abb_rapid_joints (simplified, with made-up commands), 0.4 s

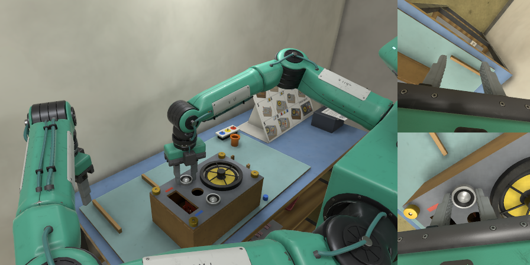R joints 108 -6 -105 78 -69 78 100, 541 166 143, 0 0 -100, -35 -94 0, 39. L joints 110 63 -100 88 99 -99 -42, 603 464 222, 0 -1 -100, 92 40 0, 56. Torso joints 546. Base. Camera 15 618 716, 62 -59 -51, -69 -72 0
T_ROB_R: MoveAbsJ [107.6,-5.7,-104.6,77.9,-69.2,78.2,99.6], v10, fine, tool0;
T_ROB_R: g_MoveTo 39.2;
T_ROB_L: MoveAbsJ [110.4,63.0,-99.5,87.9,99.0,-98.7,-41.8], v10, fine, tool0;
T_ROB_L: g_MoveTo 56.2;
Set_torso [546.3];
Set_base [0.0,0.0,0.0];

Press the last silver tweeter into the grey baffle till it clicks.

T_ROB_R: MoveAbsJ [107.7,-5.7,-104.4,77.7,-69.1,78.5,99.4], v20, fine, tool0;
T_ROB_R: g_MoveTo 54.2;
T_ROB_L: MoveAbsJ [110.4,63.0,-99.5,87.9,99.0,-98.7,-41.7], v10, fine, tool0;
Set_base [0.1,-0.1,0.0];
